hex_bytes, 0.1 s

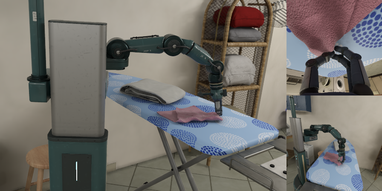R 387 460 1300, 20 98 -6, 26 0 97, 0, tips 0 -6 117, 10 7 121, -10 -3 118. Camera 1385, 2 29 96, 100 -6 0

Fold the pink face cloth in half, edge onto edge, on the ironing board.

80C83275E80581D78AFFF800800800800800800800800800
